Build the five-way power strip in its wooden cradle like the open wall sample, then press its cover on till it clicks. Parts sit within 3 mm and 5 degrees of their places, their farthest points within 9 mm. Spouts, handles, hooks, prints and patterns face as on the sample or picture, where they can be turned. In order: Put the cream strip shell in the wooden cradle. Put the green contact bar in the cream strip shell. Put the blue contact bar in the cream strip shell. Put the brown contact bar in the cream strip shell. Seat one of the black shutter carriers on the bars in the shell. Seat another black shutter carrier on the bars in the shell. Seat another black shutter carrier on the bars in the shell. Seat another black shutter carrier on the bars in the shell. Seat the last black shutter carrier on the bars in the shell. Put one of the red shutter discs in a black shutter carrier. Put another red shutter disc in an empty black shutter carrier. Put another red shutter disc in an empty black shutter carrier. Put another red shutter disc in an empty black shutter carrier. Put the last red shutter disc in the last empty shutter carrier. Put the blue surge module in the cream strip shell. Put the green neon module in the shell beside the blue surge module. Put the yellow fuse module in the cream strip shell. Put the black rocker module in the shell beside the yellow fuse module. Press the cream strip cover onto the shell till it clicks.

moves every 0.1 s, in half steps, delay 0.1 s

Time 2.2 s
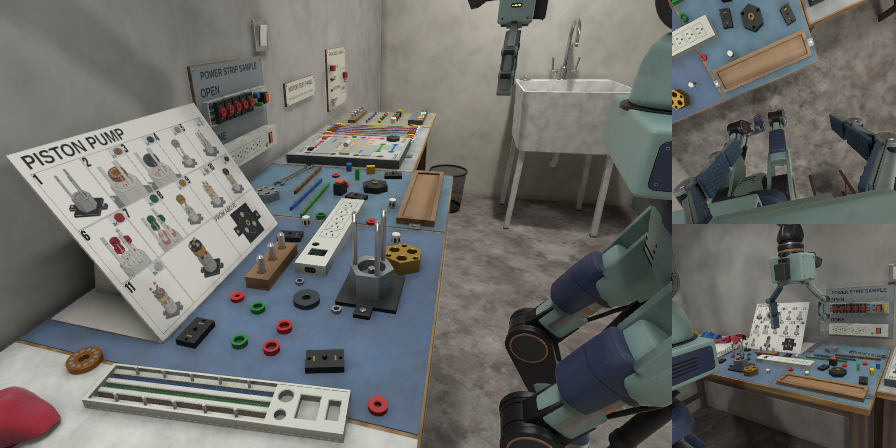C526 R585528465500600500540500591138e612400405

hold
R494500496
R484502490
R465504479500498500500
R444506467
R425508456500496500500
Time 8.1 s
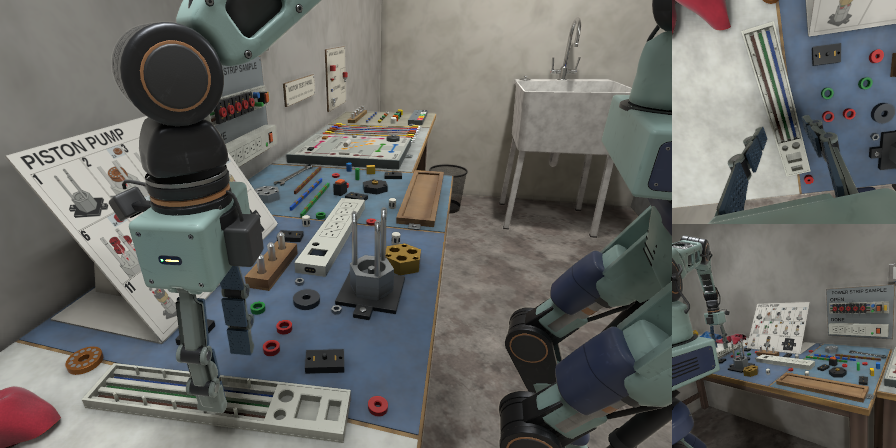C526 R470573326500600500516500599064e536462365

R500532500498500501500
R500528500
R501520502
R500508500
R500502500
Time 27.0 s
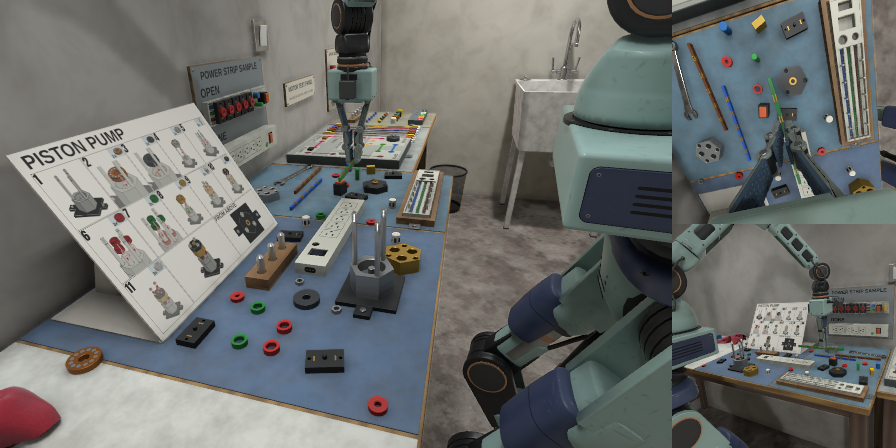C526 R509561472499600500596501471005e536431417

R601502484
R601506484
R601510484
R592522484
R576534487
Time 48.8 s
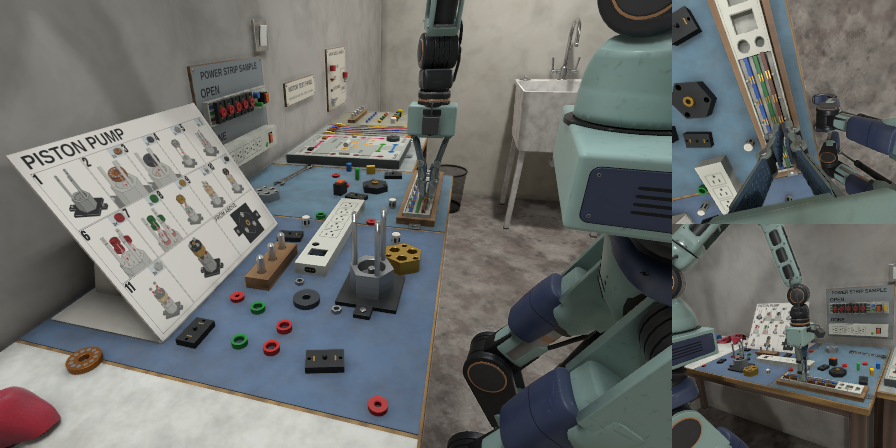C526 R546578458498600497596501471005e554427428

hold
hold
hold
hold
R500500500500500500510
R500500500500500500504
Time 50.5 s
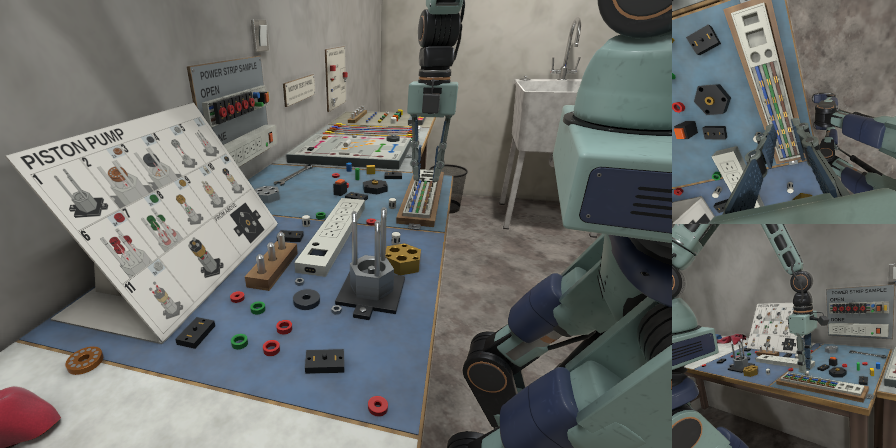C526 R546566462497600496596502472036e556422423

R476482605499492498500
R476492610502490499500
R476498610503490501500
R475504608503490501500
R475510603504490500500
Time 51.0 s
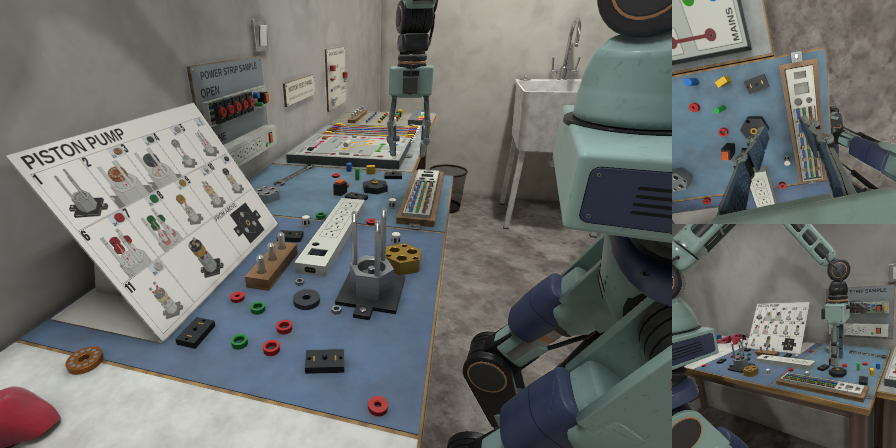C526 R539563491499600496598501481057e553430431

R477516594504490500500
R482532569
R490546538503498501500
R494540516
R499526503
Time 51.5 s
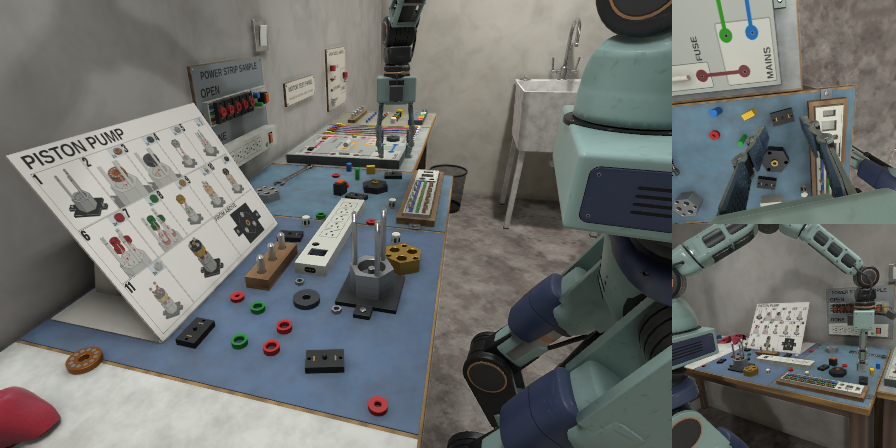C526 R534571509499600497599500487057e550447443

R500512500
hold
hold
hold
hold
R500512500503498501500
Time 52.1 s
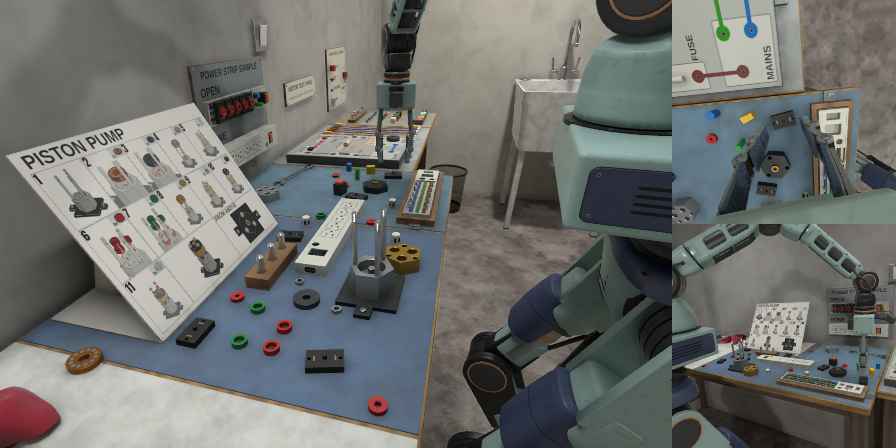C526 R534573509499600498599501486057e550449444

R500526500
R499536498502498499500
R498538501
R497532499
R500522500
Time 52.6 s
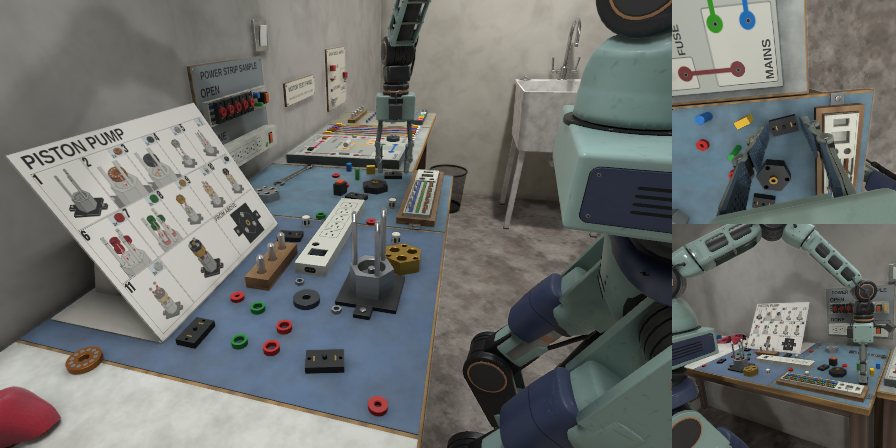C526 R534581509499600499599501488057e549453445

R500510500
R500504500
hold
R500500500500500500485
hold
hold
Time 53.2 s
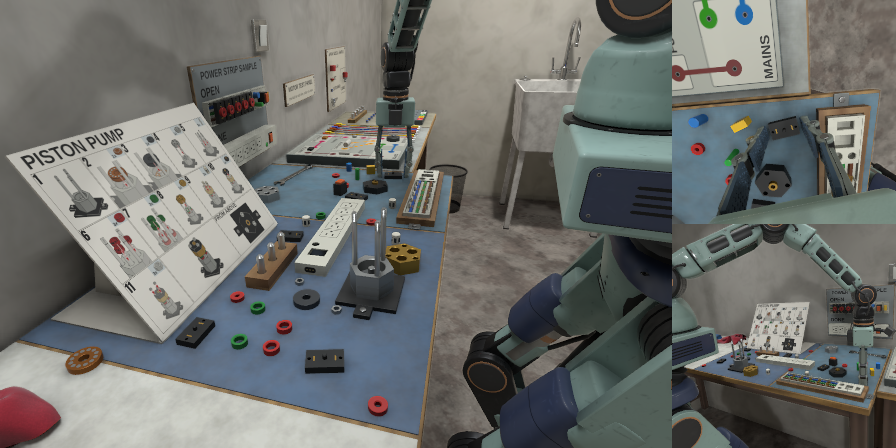C526 R534583509499600500599501488056e549455446

hold
hold
hold
R500490500
R500478500
R500458500
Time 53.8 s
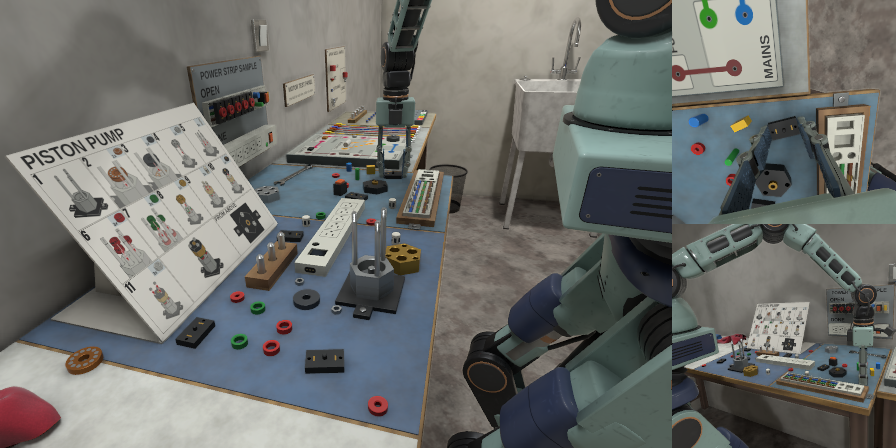C526 R534582509499600500599501488046e549454446

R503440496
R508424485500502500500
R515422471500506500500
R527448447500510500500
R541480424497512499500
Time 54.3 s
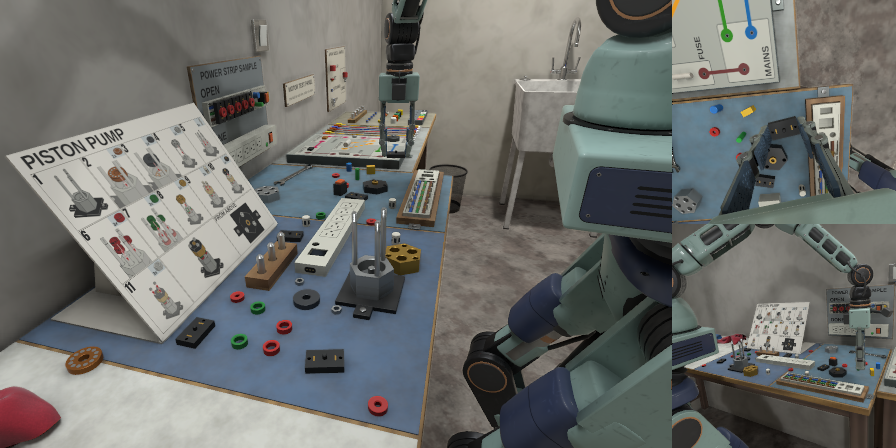C526 R536566506498600501599502486046e551441439

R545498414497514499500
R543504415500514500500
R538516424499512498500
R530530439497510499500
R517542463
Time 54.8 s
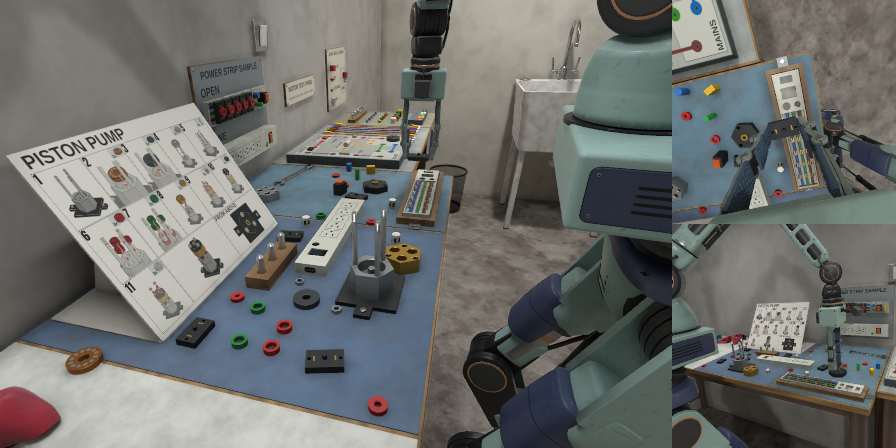C526 R547565484498600501597502474047e555427429

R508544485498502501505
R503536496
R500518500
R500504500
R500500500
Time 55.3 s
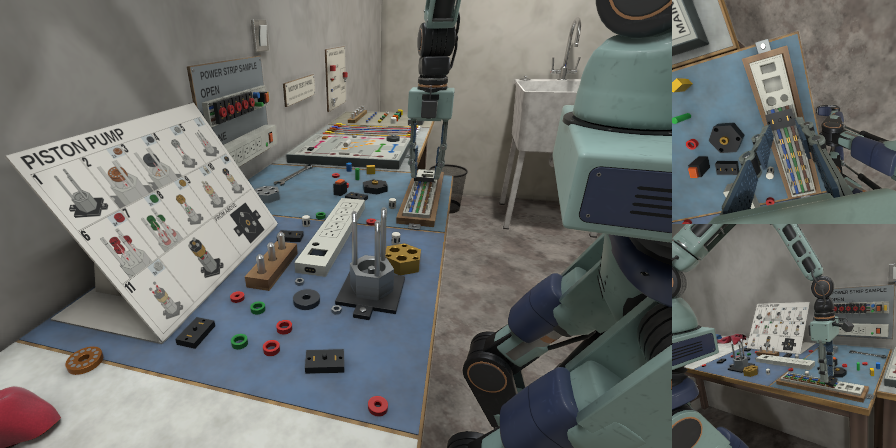C526 R549574480498600500596502471041e556430432

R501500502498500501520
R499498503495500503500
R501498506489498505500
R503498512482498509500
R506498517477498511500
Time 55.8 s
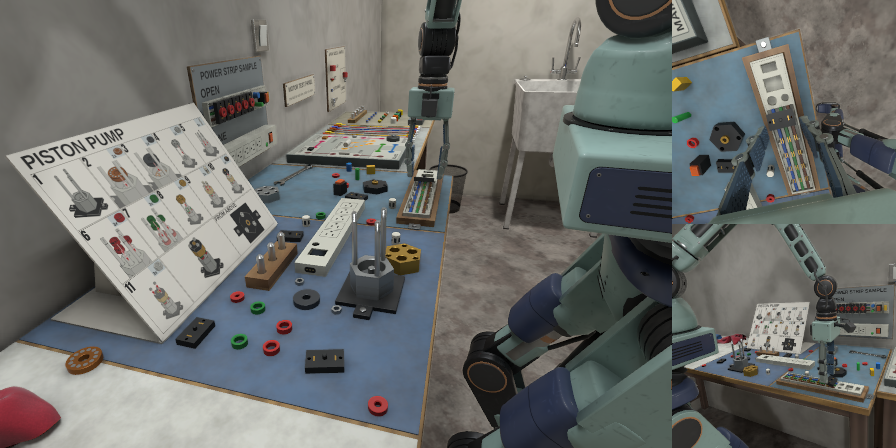C526 R549573480496600495596502472061e557431434

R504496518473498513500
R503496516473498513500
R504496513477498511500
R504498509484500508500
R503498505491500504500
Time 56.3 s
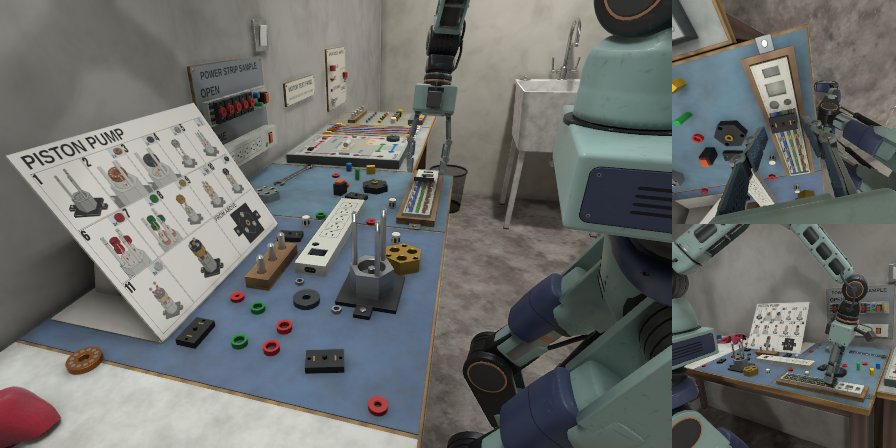C526 R551572485486595472596506473061e566441445

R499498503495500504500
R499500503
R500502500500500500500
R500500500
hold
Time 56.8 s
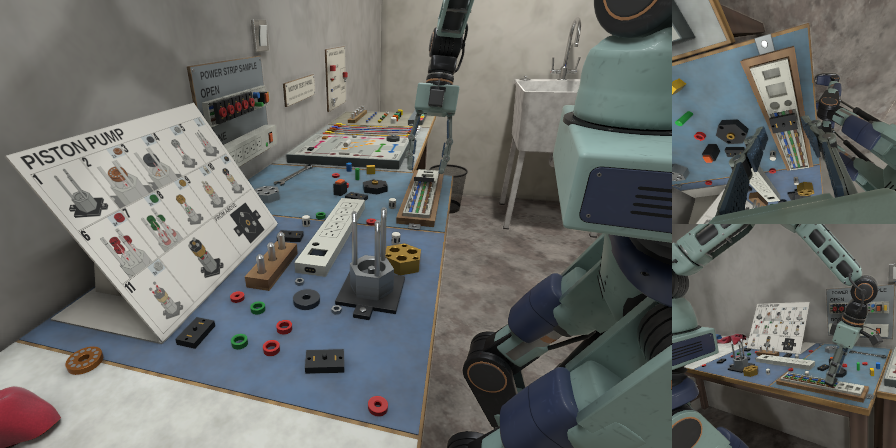C526 R551572485483593468596507472061e568444447

hold
hold
R499504498501500497500
R497508499502502495500
R496514497501502493500
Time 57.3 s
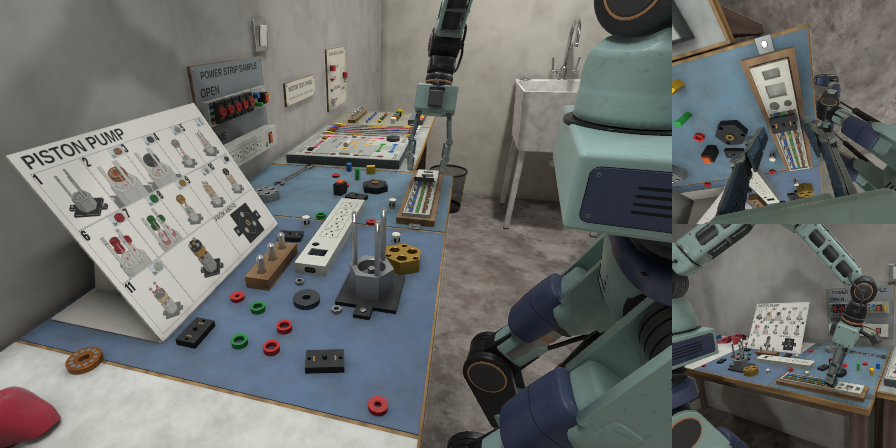C526 R551572485485594468596506472061e567444447

R497518495503502492500
R497518495
R499514494
R499508498
hold
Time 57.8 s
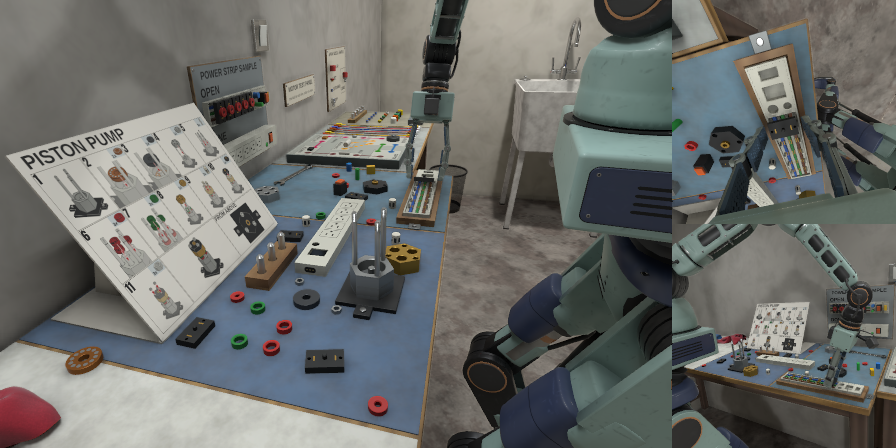C526 R550577484488595470596503471061e564445447

hold
R500500500500500500477
hold
hold
hold
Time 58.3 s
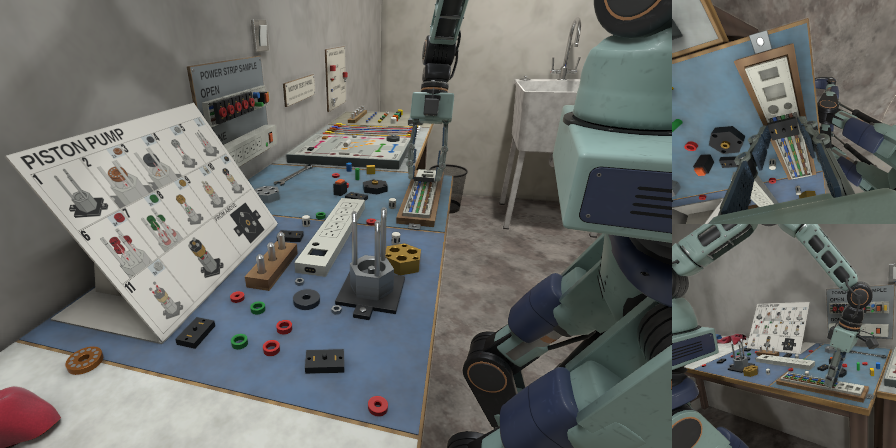C526 R550577484488595470596503471046e564445447

hold
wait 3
R499494498502500499500
R501488497506500499500
R499488494513500496500
R497494490519500493500
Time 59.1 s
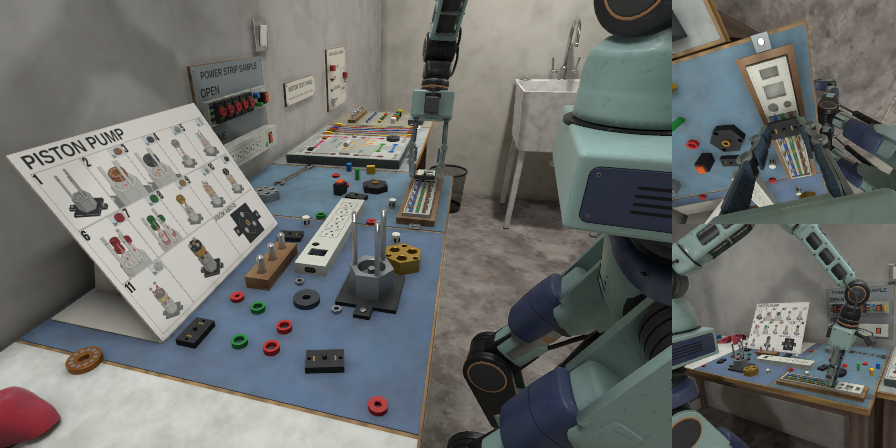C526 R550575484489596473596503471046e564443446

R496496487524502490500
R497496486526502490500
R499496489522500491500
R498496492517500494500
R497498495511500495500
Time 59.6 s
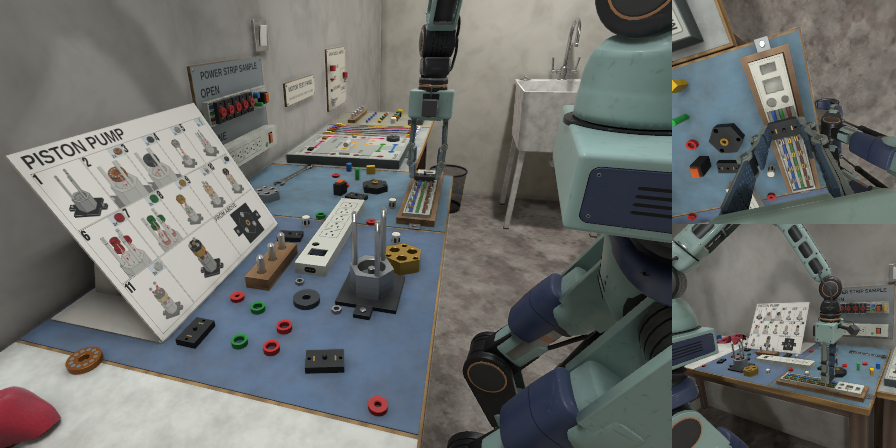C526 R550574480496600494596502471046e558433436

R500498496507500497500
hold
hold
hold
hold
hold
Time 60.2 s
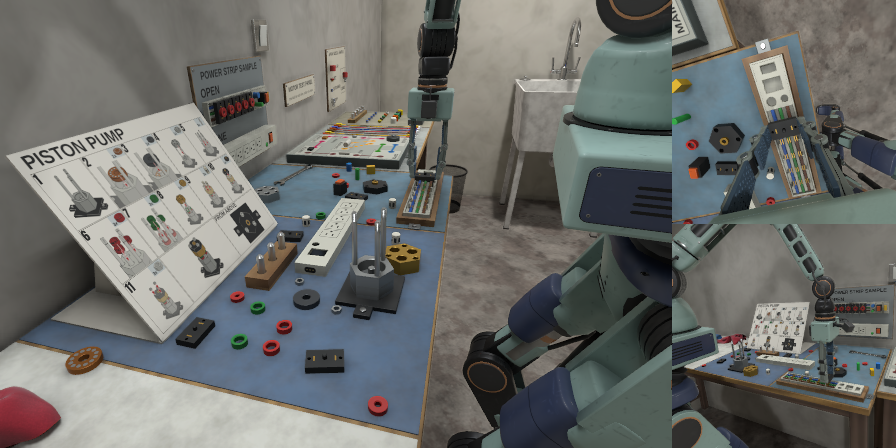C526 R549574480498600499596501471046e556431433

R500502500
R500506500
R500508500
R500508500
R500508500
R500510500
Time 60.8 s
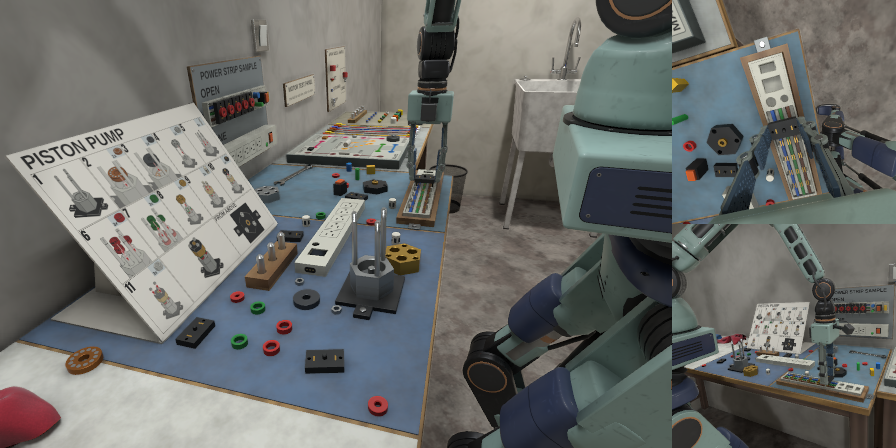C526 R549576480498600499596501471046e556432434

R500508500
R500508500
R500506500
R500506500
hold
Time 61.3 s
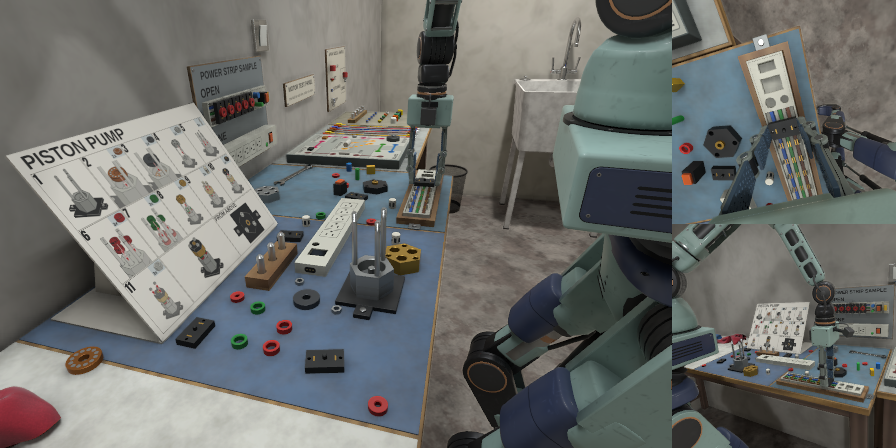C526 R549578480498600499596502471046e555433435

hold
R500500500
hold
hold
hold
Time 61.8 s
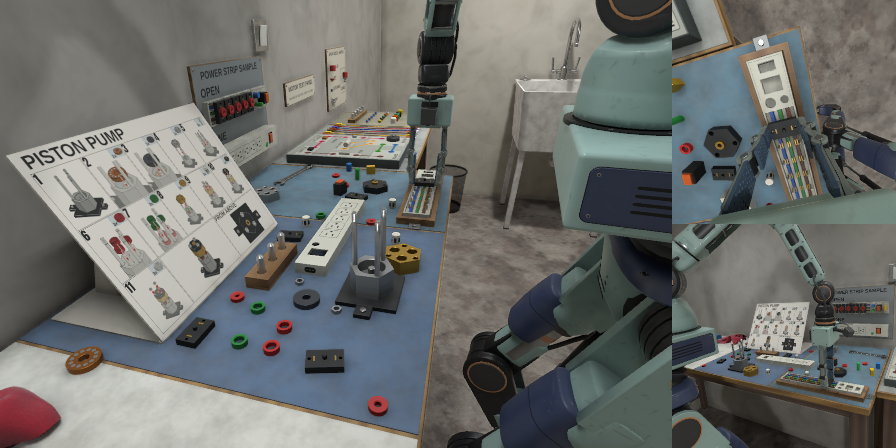C526 R549578480498600499596502471046e556433435

R500500500500500500510
R500500500500500500506
hold
hold
hold
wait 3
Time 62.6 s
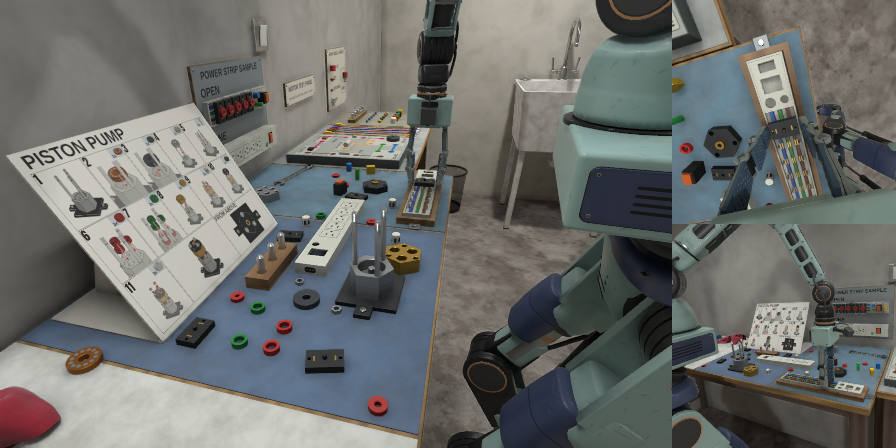C526 R549578480498600499596502471052e556433435

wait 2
R500490500
R499474498500500500487
R490452494500494500500
R479438484500486500500
R461446470500474500500
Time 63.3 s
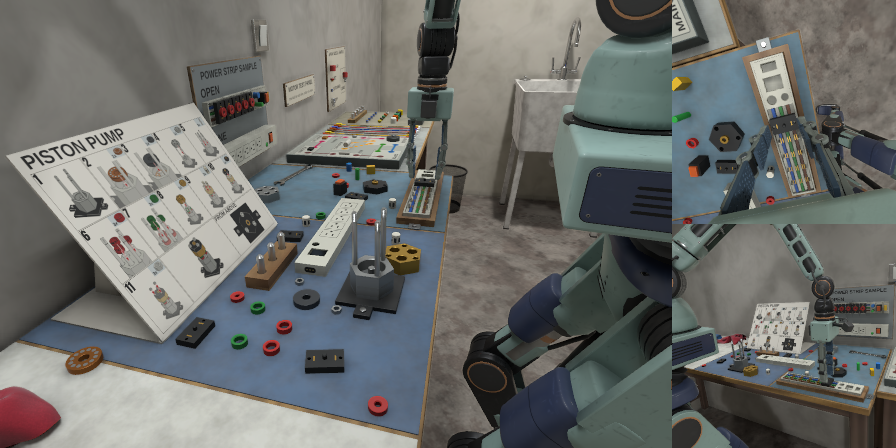C526 R549572479498600499596502472042e556429432

R447464464499466498500
R440480458499462498500
R439488456500462500500
R441490457500462500500
R441492457500462500500
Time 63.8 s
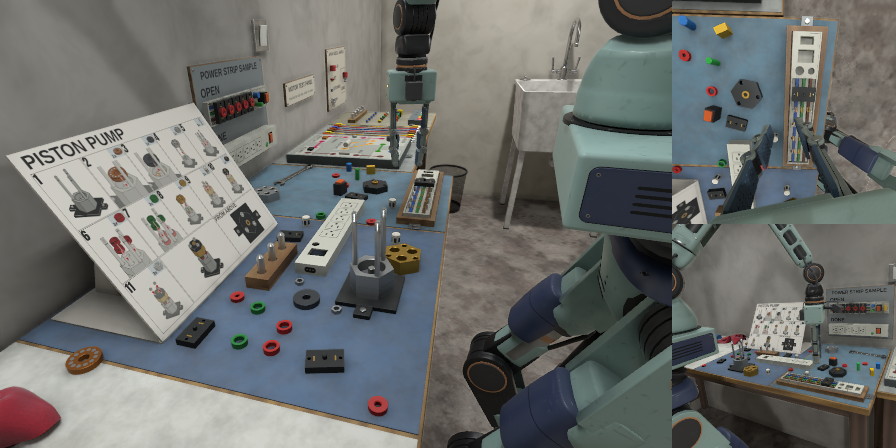C526 R535562469499600499600501503039e553422421

R439492456500462500500
R440494458500462500500
R442496459500462500500
R442496459500462500500
R439496456500462500500
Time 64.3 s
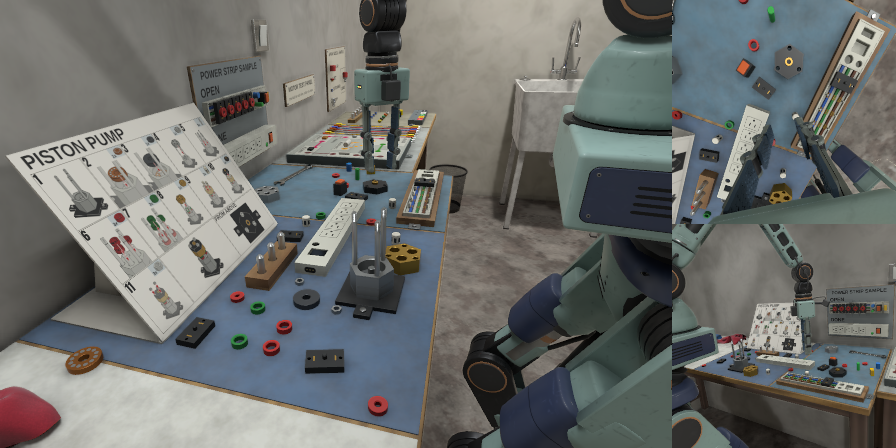C526 R519561457500600499592501538039e548420414

R439498456500462500500
R441502456499460503500
R441502457499462503500
R440502458500462500500
R440502458500462500500
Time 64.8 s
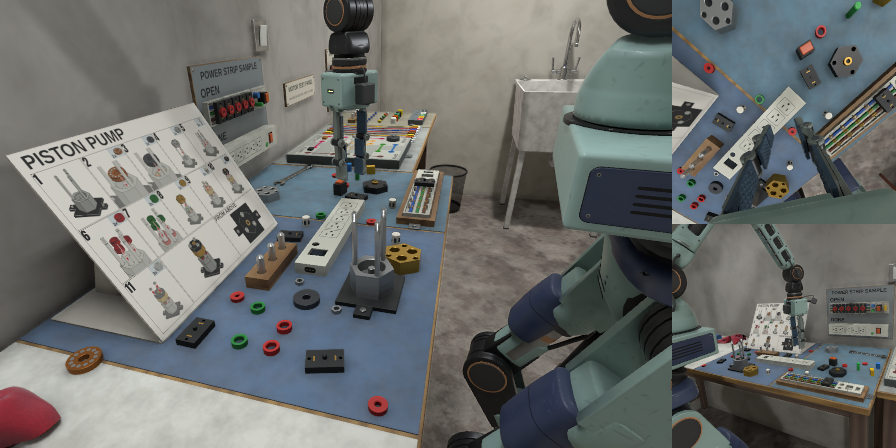C526 R503560445499600499572501569039e542421410

R441504457500462500500
R441504457501462502500
R441506457501462502500
R441508457500462500500
R444514458500464500500
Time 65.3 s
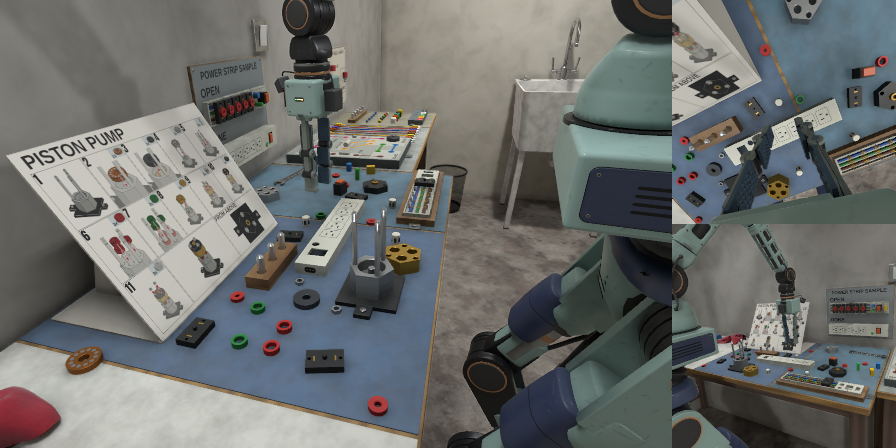C526 R486561433499600500543500591039e535424406

R446520462498466501500
R458532469498474501500
R472540480501482502500
R486536489501490502500
R496526497
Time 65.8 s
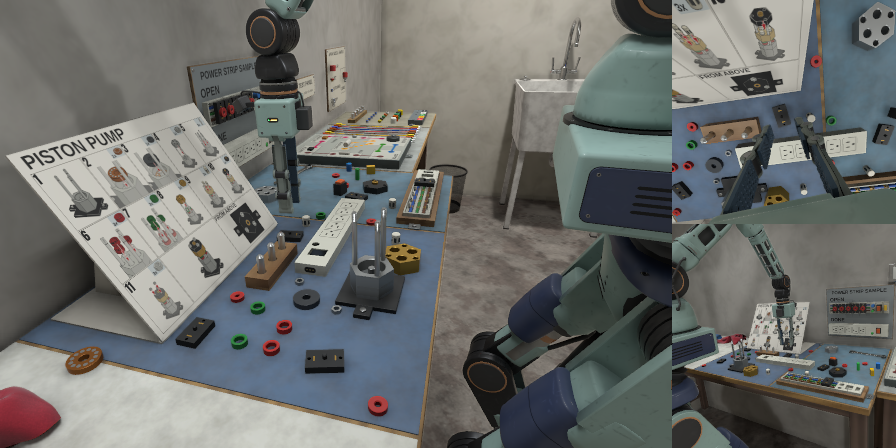C526 R474568424500600500516500599039e527431405

R501512502
hold
hold
R500500500
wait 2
R500508500
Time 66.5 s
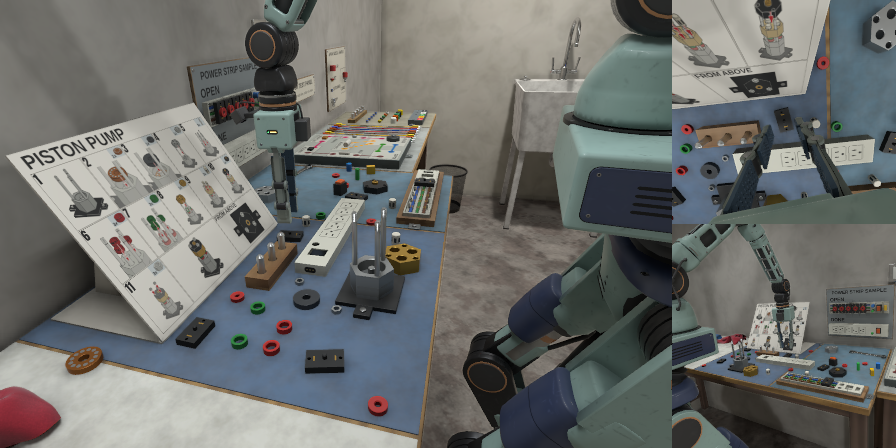C526 R474572424500600500515500599039e525433405

R500518500
R500528500
R500534500
R500534500
R500530500
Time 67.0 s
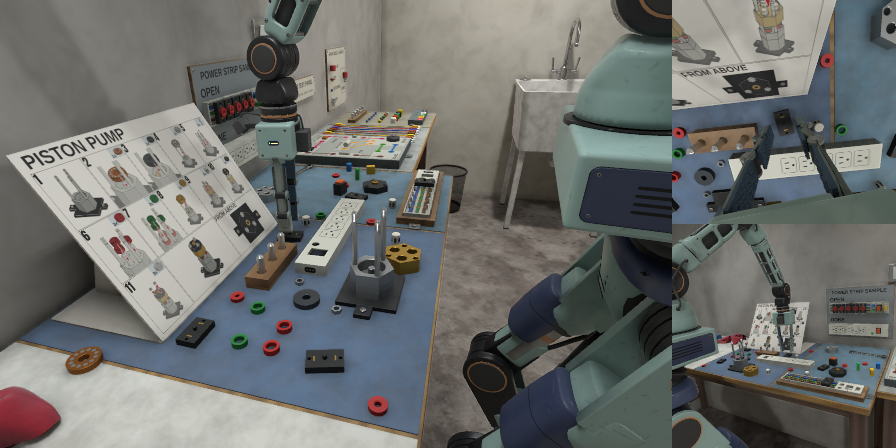C526 R474577424500600499515501599039e523437407

R500524500
R500516500
R500508500
hold
hold
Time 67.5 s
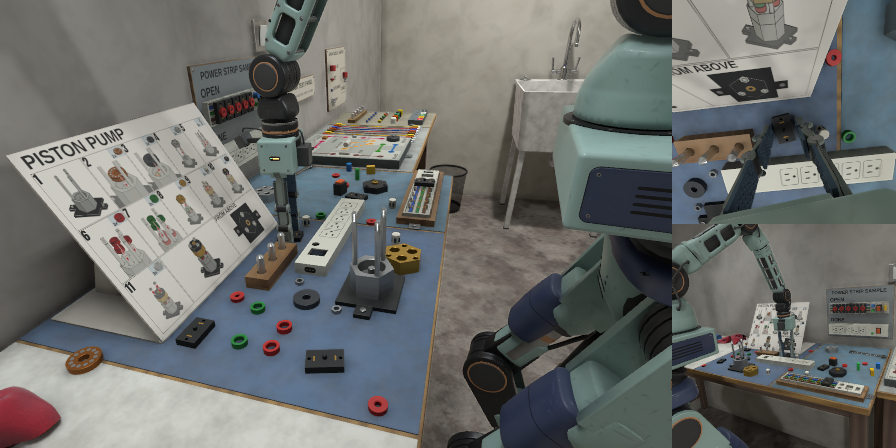C526 R474583424500600500515500599039e521441408

R500500500500500500480
hold
hold
hold
hold
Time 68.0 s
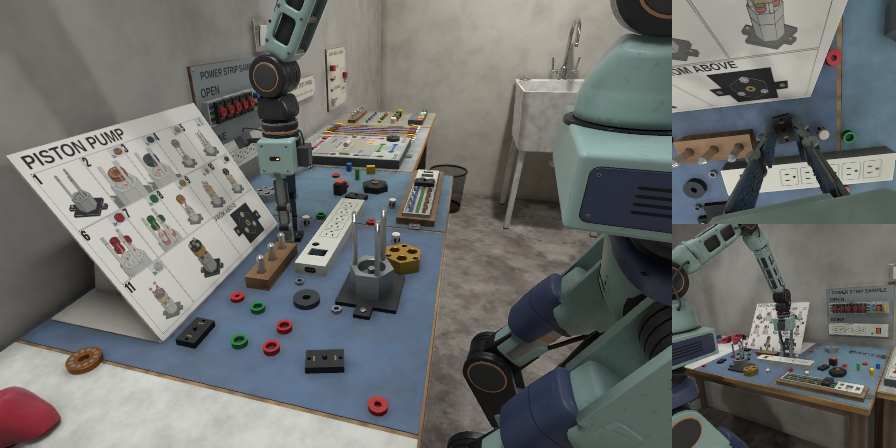C526 R473583424500600500515500599028e520441407

hold
R500488500
R502472499
R504448500
R512430505
R531422518500502500500
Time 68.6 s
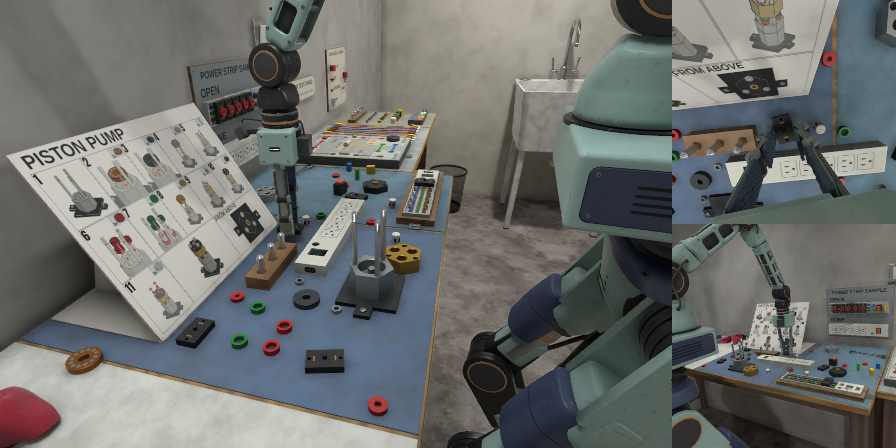C526 R474577424499600500515500599028e523436406

R555430531500504500500
R576454543499504498500
R591478549499506498500
R594492552499506498500
R596494551499506498500
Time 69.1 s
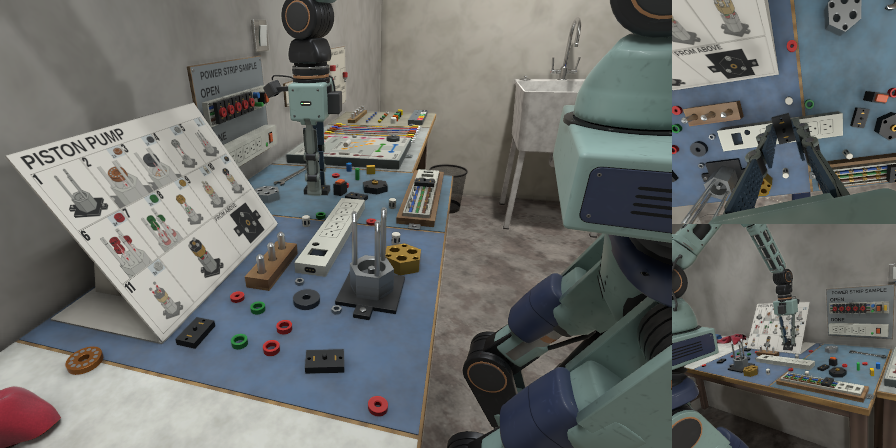C526 R490562433499600500518500598028e538423408

R593496550500506500500
R596498551500506500500
R594502552499506498500
R594506552501506497500
R594508552502506499500
